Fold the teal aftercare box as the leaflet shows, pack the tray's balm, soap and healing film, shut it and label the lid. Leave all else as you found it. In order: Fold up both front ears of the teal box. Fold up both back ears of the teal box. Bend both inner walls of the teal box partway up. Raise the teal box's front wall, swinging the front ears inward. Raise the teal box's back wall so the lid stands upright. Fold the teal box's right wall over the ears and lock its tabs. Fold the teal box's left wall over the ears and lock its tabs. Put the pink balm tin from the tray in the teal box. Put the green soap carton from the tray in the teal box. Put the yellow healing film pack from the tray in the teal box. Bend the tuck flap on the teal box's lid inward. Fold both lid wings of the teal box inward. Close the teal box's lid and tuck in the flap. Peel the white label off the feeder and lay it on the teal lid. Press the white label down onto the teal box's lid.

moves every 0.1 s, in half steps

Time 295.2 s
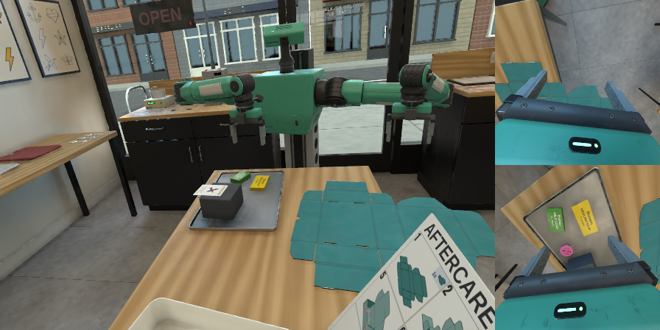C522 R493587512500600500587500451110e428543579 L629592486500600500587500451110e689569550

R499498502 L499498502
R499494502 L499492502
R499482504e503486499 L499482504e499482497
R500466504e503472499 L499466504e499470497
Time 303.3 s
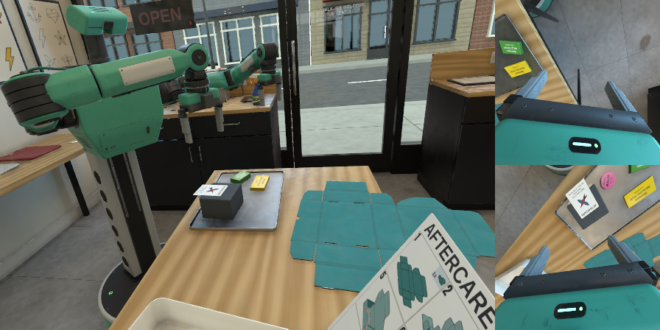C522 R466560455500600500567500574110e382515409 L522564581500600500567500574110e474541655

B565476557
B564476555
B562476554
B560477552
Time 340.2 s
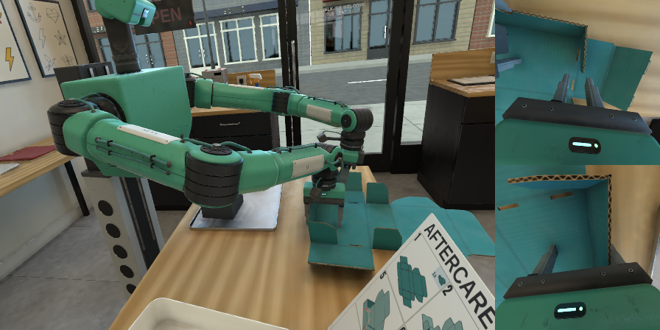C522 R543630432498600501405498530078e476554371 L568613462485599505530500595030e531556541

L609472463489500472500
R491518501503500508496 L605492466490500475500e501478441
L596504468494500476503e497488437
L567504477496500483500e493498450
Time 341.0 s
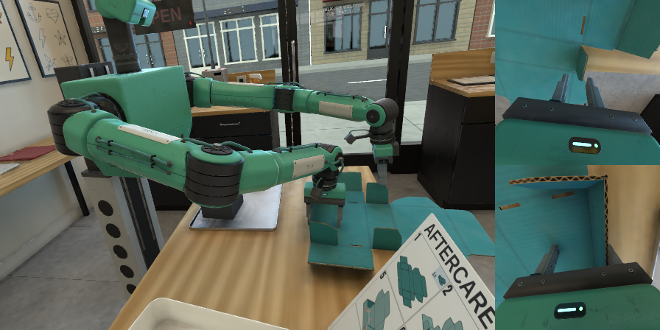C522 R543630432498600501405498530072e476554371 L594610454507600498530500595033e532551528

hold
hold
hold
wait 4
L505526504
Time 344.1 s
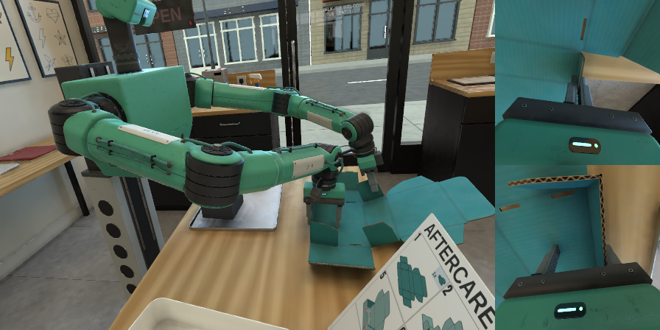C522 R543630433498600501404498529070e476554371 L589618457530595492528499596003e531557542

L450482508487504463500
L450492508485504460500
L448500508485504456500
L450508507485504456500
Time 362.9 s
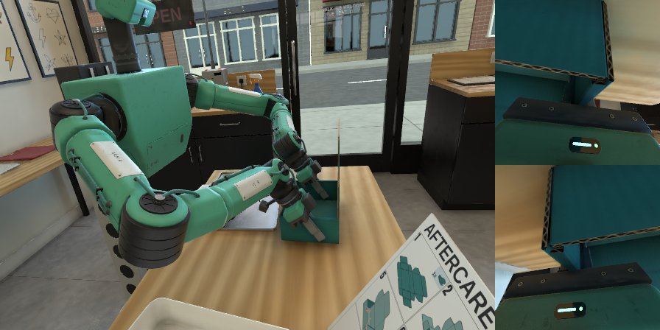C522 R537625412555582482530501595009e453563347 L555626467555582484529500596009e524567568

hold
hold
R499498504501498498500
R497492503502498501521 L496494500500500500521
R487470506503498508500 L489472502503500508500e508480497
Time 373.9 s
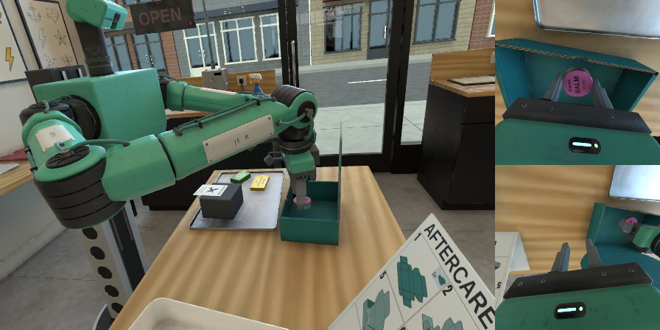C522 R520583394505598517494484598030e433541345 L530621446500600500529500596052e502560535

L497548501
L497530501e497510492
L497518501
L499504502
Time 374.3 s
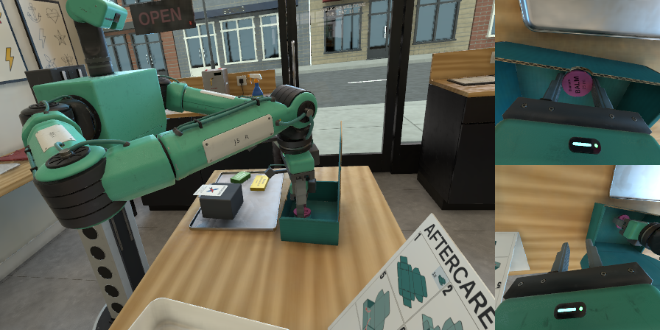C522 R520583394505598517494484598030e433541345 L530629446500600500529500596052e501563534

L499500502500500500512
L499494502
L499490502
L499490504
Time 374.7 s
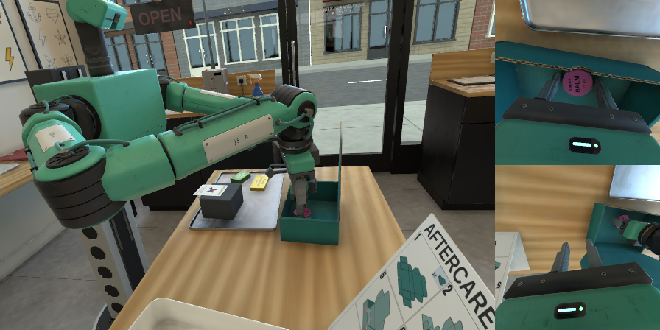C522 R520583394505598517494484598030e433541345 L530628446500600500529500596064e501563534

hold
hold
hold
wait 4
L499458504
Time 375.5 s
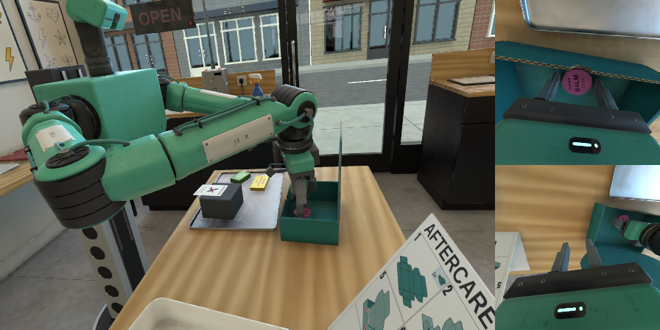C522 R520583394505598517494484598030e433541345 L530628446500600500529500596064e501563534

L496414505
L489384517500496500500
L477384536502490501503e514446535
L459414572503472503500e511464566
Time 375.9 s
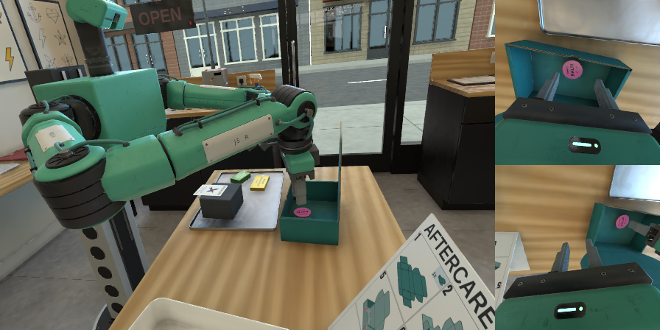C522 R520583394505598517494484598030e433541345 L527605451500600500524500597067e504553539

L438456605505452504500e503490598
L427488624506444507500e494512611
L423498627506444507504e485514616
L423502627506446507500e478510618
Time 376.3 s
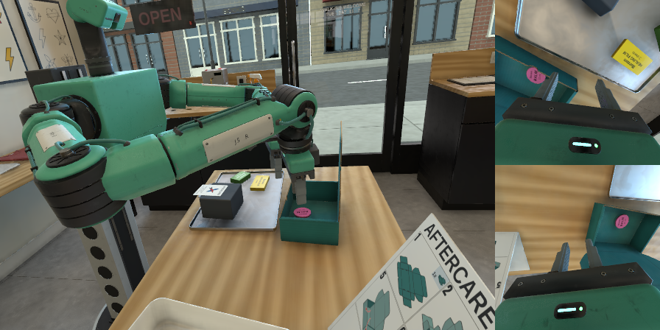C522 R520583394505598517494484598030e433541345 L512602475496600503485497599071e503553562

L423502627508446507503
L421504626508446507500
L422502624506446507500
L421502626506446507500
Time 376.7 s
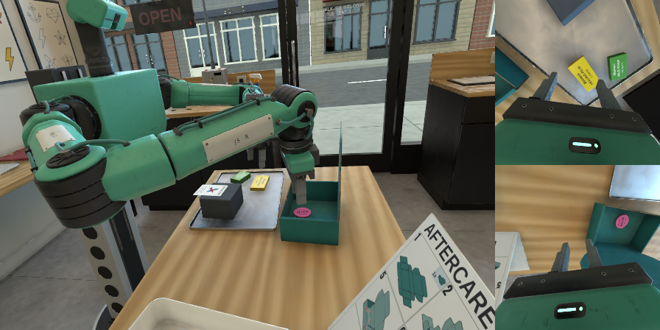C522 R520583394505598517494484598030e433541345 L496602501491599505449491585074e495554588

L422504624506446507504
L424514619507448505500
L430528608504450501503
L454556570498468493500
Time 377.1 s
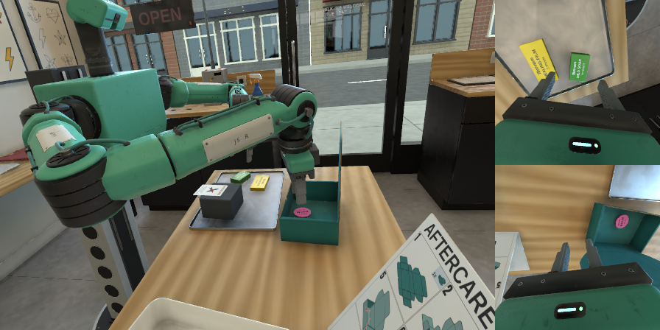C522 R520583395505598517494484598030e433541346 L481607525489599503422489561081e478554612

L480576529495488485500e460514538
L494554504498500489500
L498520499
hold
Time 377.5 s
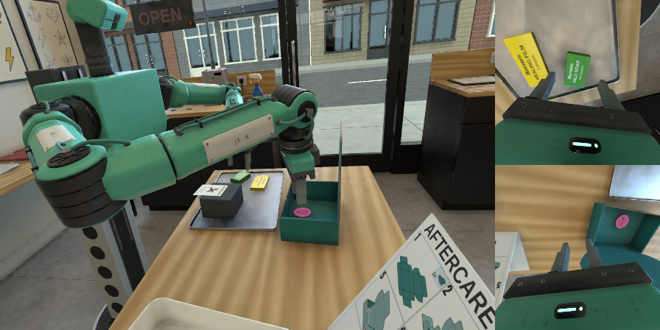C522 R520583394505598517494484598030e433541346 L480616526495600502420495560081e473556617

hold
L498524499497500497500
L501550498497498492494
L501558498498498493500
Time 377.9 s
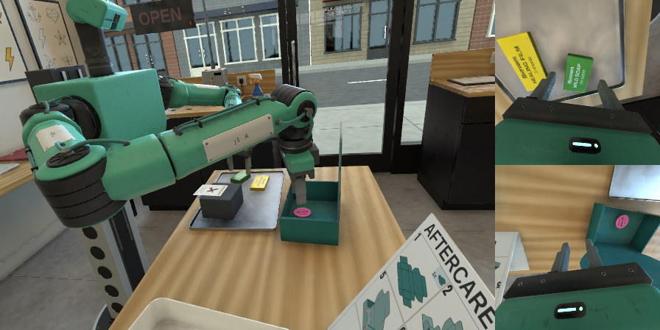C522 R520583395505598517494484598030e433541346 L480621526498600500420498560080e472558618

L501548498498500495478
L498530499
L497512501
L497502501
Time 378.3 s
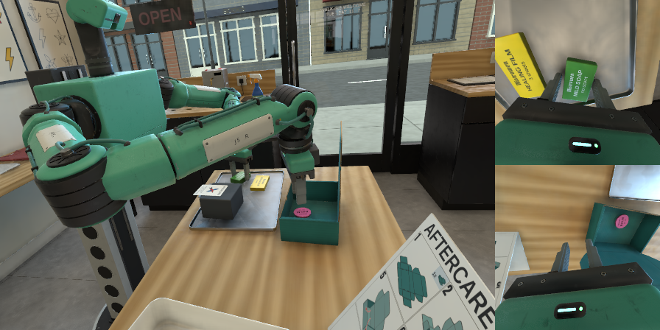C522 R520583395505598517494484598030e433541346 L480629526500600500420500560058e471561617

hold
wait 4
L499498497
hold
hold
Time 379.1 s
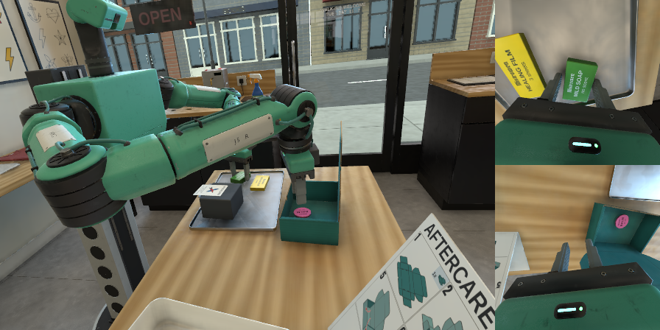C522 R520583395505598517494484598030e433541346 L480629526500600500420500560058e471561617

hold
L497498501501500498497
hold
hold
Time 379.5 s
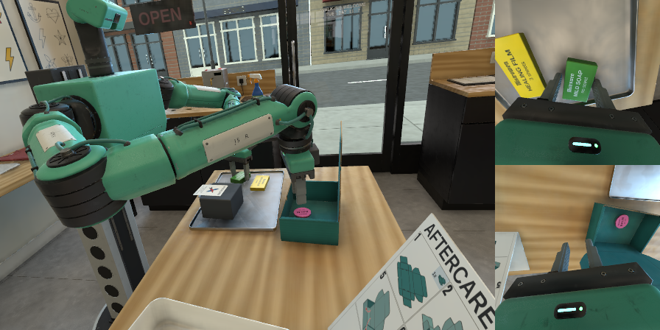C522 R520583395505598517494484598030e433541346 L480629526500600500420500560058e471561617

hold
hold
L498500499500500500497
hold
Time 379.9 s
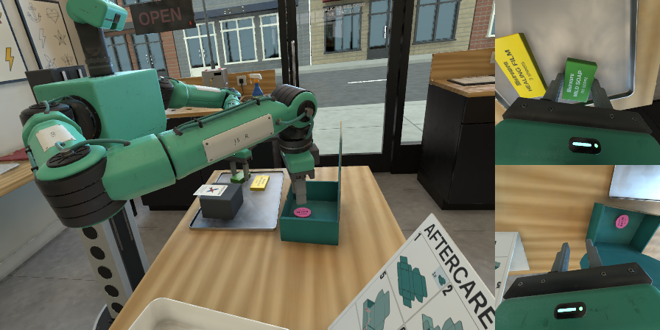C522 R520583395505598517494484598030e433541346 L480629526500600500420500560052e471561617

L498498499500500500497
hold
L498498499500500500497
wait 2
L499478502501500503500
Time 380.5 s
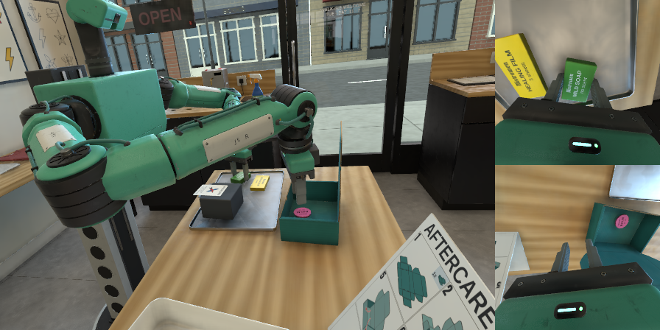C522 R520583395505598517494484598030e433541346 L480629526500600500420500560050e471561617

L499442502503500510500
L501406496504500517500e523462490
L508382490507500520500
L527392470506512517500
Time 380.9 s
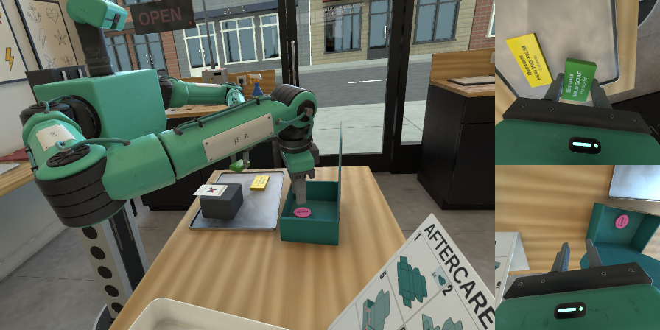C522 R520583395505598517494484598030e433541346 L481615525492600502420492560050e475555615

L553422439503532510500
L575458417497546501500
L586484405495550496500
L589500403495548496500
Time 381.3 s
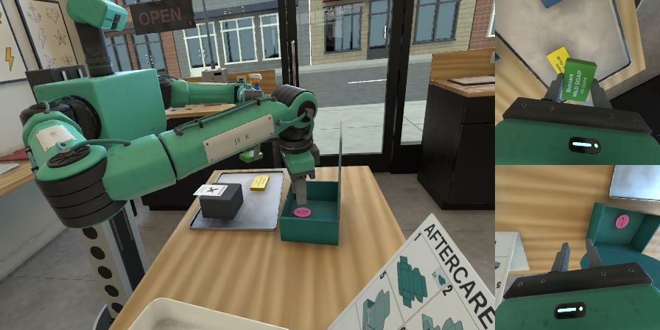C522 R520583394505598517494484598030e433541346 L496601510488599505441488580050e489553598

L589504402493548495500e553500396
L589504402494550493500e546496398
L590504400492550493500e540494397
L589506402494548493500
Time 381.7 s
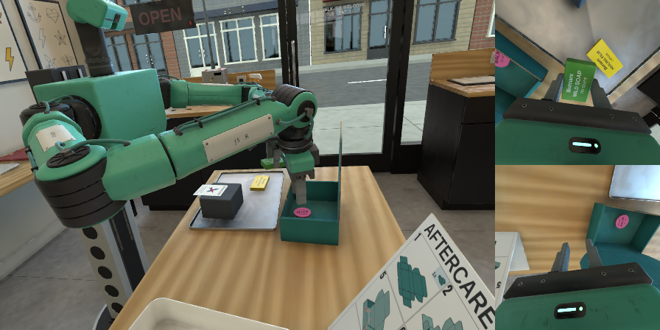C522 R520583394505598517494484598030e433541346 L515602489492600505473493596050e499553577

L591504402494548493500
L591506402492550493500
L592506400492550493500
L585504408495546492500
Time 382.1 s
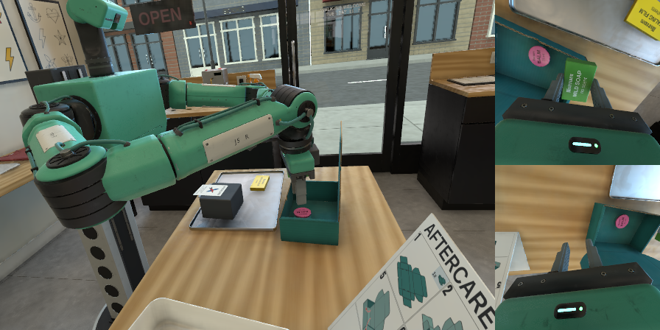C522 R520583394505598517494484598030e433541345 L532603471496600502504498600050e504552554

L574504419494540493500e503488398
L551502445496528494500e499486429
L524500477498514495500e498496465
Le499502491
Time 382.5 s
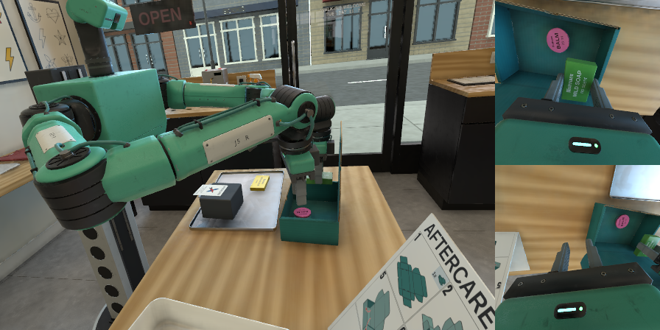C522 R520583394505598517494484598030e433541345 L546603456500600500529500596050e505550539

L500500504
hold
R499498502 L499520502
L499554502
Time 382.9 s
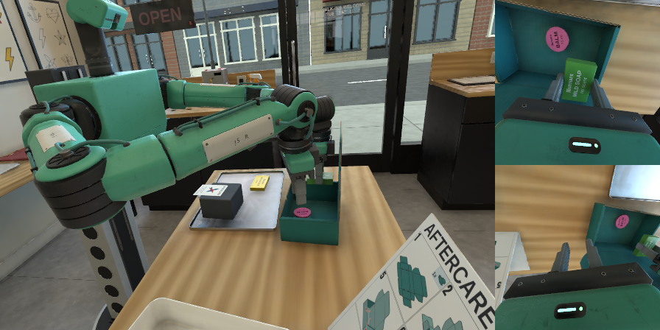C522 R520583394505598517494484598030e433541345 L546604456500600500529500596050e505550540

L499582502
L499588502
L499578504
L499560504
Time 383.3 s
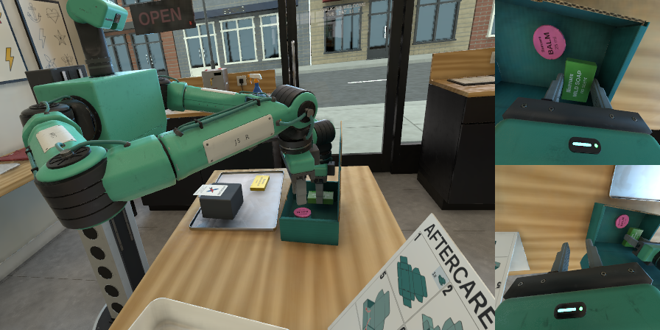C522 R520583394505598517494484598030e433541346 L546623456500600500529500596050e503560538

L499538502
L497522501e497506492
L497512501
L498502499
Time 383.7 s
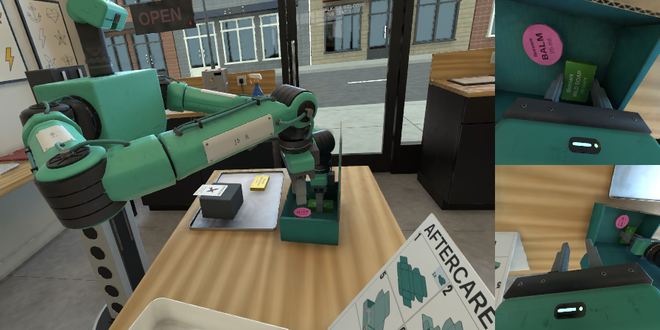C522 R520583394505598517494484598030e433541345 L546629456500600500529500596050e502562537

L496500499500500500512
L496494499
L497492501
hold
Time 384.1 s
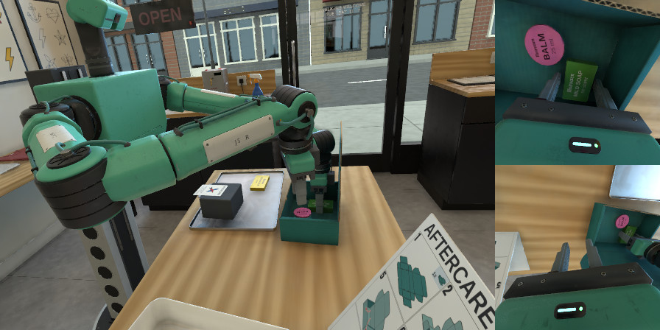C522 R520583394505598517494484598030e433541346 L546628455500600500529500596062e502562537

hold
hold
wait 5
L499498504
hold
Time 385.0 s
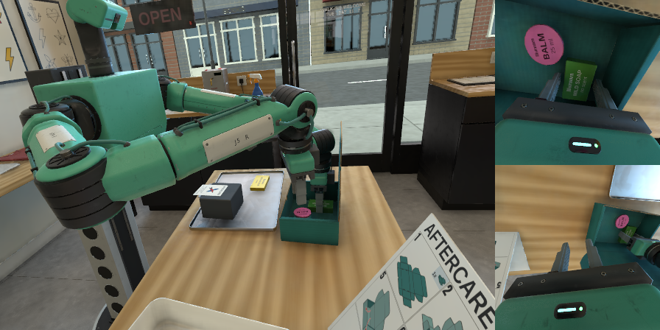C522 R520583394505598517494484598030e433541346 L546628456500600500529500596062e502562537

hold
hold
L497458501
L496418505
L491388513
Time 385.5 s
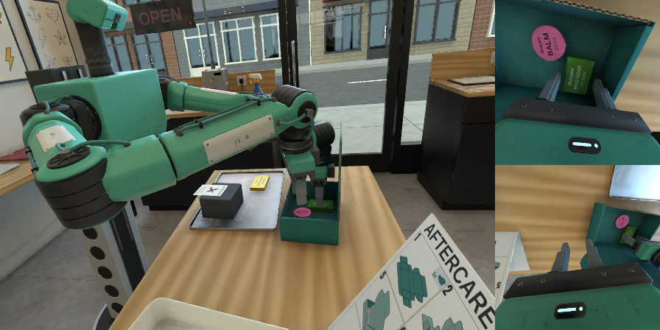C522 R520583394505598517494484598030e433541346 L546620456500600500529500596062e503558539

L478386528499506502503e512448537
L459412551499536504500e508462563
L436454576497568507507e501482592
L420486596496584509500
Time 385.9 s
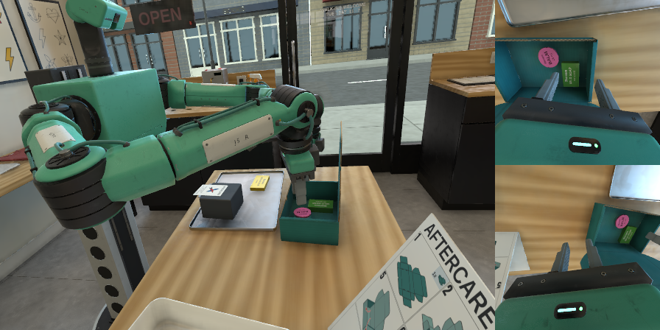C522 R520583394505598517494484598030e433541345 L540603463499600499545501589069e505550553

L414496606496586511504
L408502610496588511500
L409504608496586511505
L406504610498588512500
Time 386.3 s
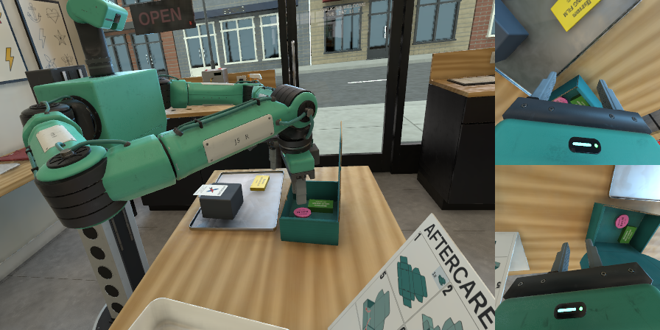C522 R520583394505598517494484598030e433541346 L519602487491600499592509538078e499552577

L410506607496586509504e461496596
L414516602497582507500
L424532591497574503504
L452558559496546494500
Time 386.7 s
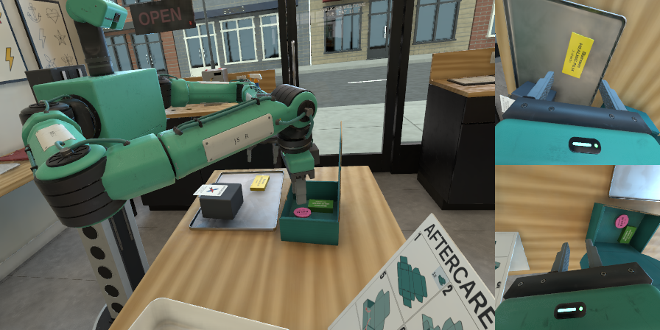C522 R520583395505598517494484598030e433541346 L502605508488599503597512481086e490552597

L478574524495518485500
L494554504496504488500
L498520499
hold
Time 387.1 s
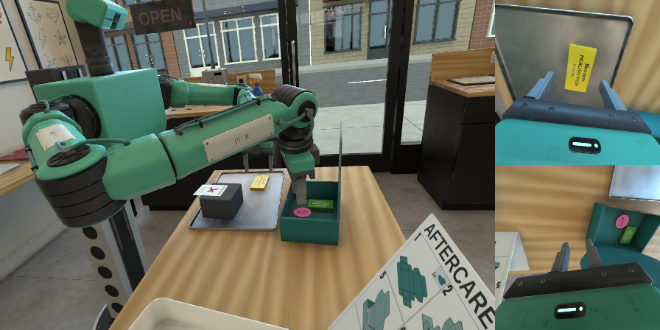C522 R520583395505598517494484598030e433541346 L500616511495600501596505473086e486556602

hold
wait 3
L499498497
hold
hold
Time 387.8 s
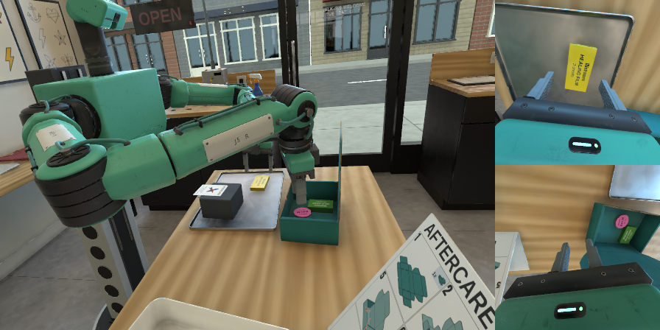C522 R520583395505598517494484598030e433541346 L500616511495600501596505473086e486556601

hold
L501524503499498497500
L503550503500498494496
L500558504498498493500
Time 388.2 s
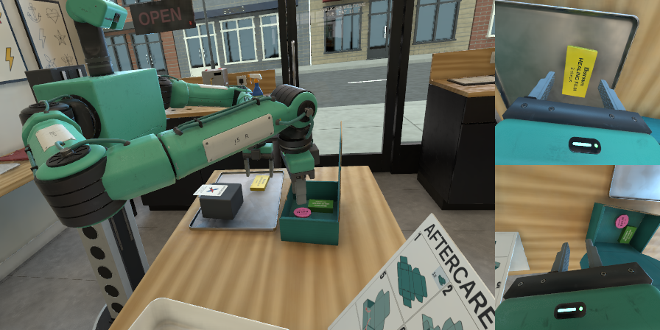C522 R520583395505598517494484598030e433541346 L500623511498600501596502474082e486558601

L497548501498500493482
L497530501
L498512499e503500497
L498502499
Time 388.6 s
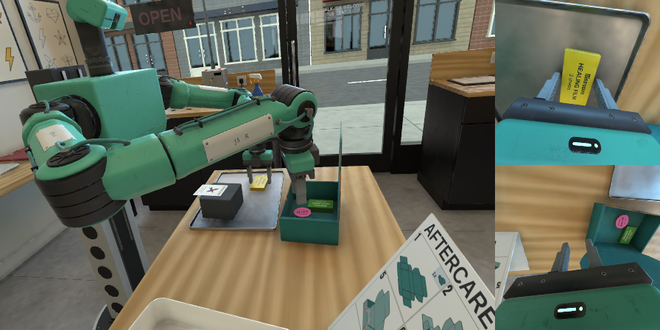C522 R520583395505598517494484598030e433541346 L500629511500600500597500474065e485561601

hold
hold
hold
L500498500500500500497
hold
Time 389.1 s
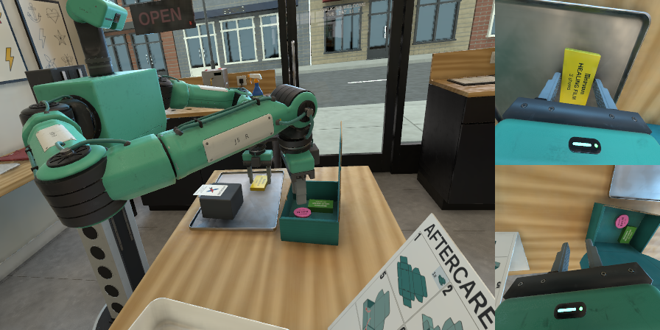C522 R520583395505598517494484598030e433541346 L500629511500600500597500474062e485560601

L497498501500500500497
hold
L497500501498500499497
hold
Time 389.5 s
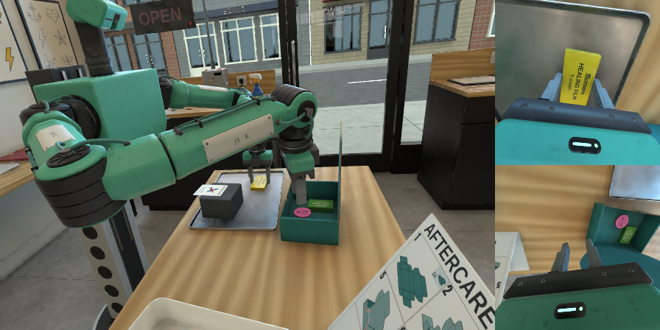C522 R520583395505598517494484598030e433541346 L500629511500600500597500474056e485560602

L500500500500500500497
hold
L498480499501500503497
L497444501503500508500
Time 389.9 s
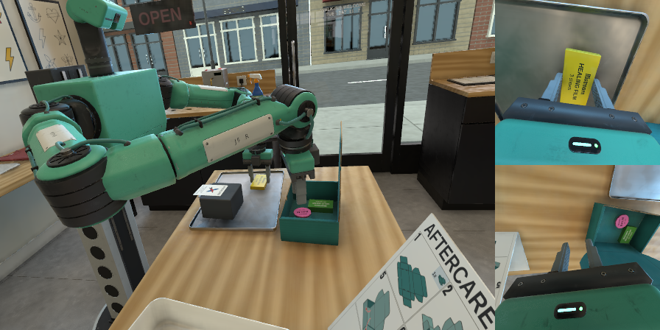C522 R520583395505598517494484598030e433541346 L500626511499600500596501474055e485560602

L501410498505500515500
L501388492507500520497
L510394468508486518500
L526418433505462510500e546470430
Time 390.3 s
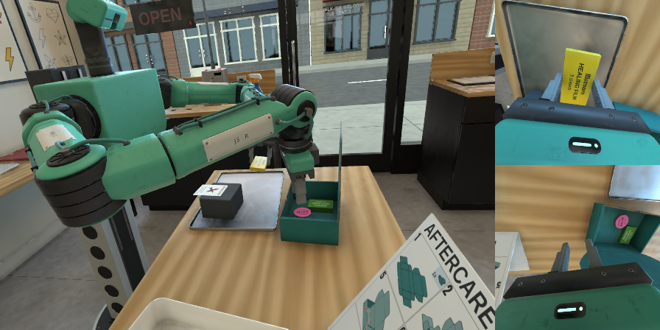C522 R520583395505598517494484598030e433541346 L502605506486599504597514481055e490553597

L537454403504446501500
L543480388504438495500
L545498382505436493500
L548504381503436493500
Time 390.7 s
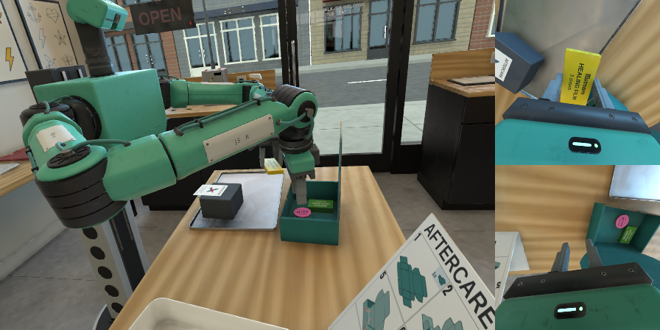C522 R520583394505598517494484598030e433541346 L512601483487599501596512526055e500551576

L547506383501438492500
L547506383502438490500
L547506383504438491500e513498378
L548506381504436491500e505494376
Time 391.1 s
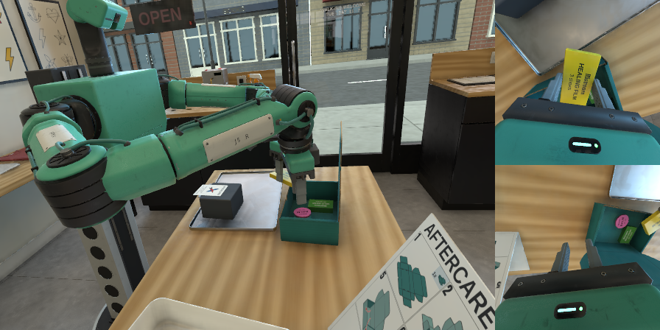C522 R520583394505598517494484598030e433541346 L522602458492600499575506566055e504552552

L549504384502436490500e498496373
L548506386502438490500e488498369
L545504395502442490500e481494372
L540504408502448490500e474490383
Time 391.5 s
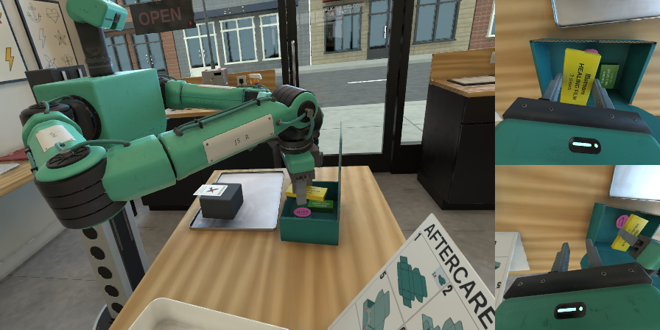C522 R520583394505598517494484598030e433541346 L532604434498600500540501592055e503550525

L526502437500464494500
L513500473500484496500
L505500498499496497500
hold
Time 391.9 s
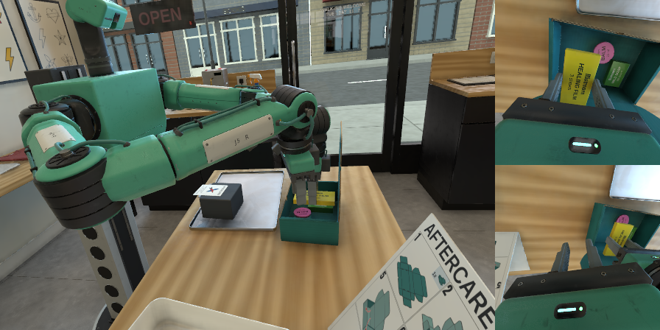C522 R520583394505598517494484598030e433541346 L535604428500600500528500596055e500549514

hold
hold
L497534501
L497570501
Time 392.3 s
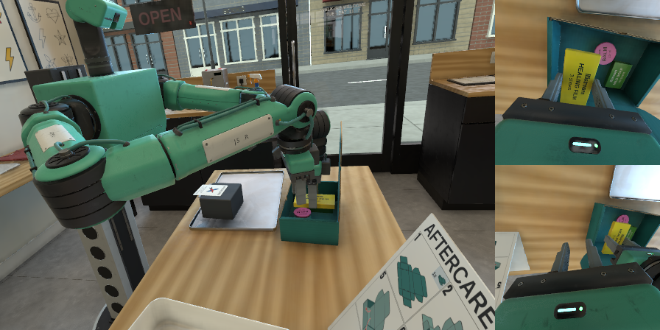C522 R519583394505598517494484598030e433541346 L535609428500600500529500596055e500550514

L497588501
L499580502498500499500
L497566503
L497548503e492520488
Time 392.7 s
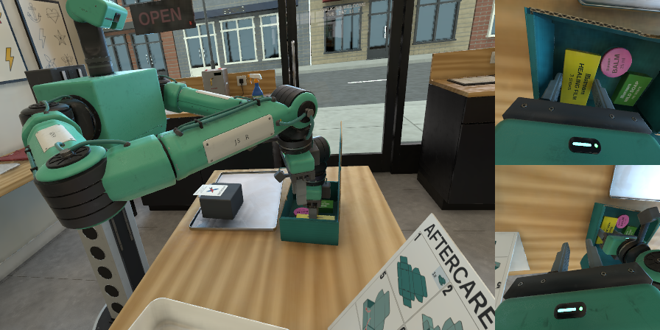C522 R520583394505598517494484598030e433541346 L535624428500600500529500596055e497560513

L497532501
L499516502
L499506504
L500500506500500500512
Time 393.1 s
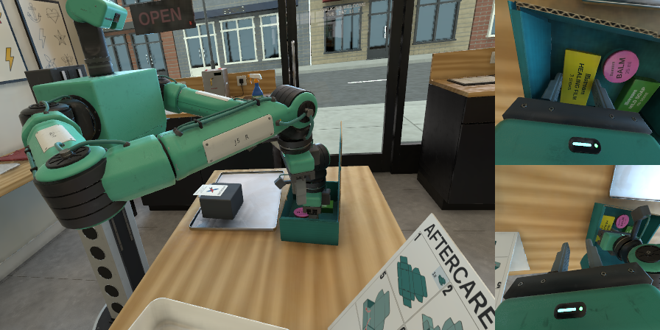C522 R520583394505598517494484598030e433541346 L535629428500600500529500596055e496561512

L500494506
L499490504
L499490502
hold
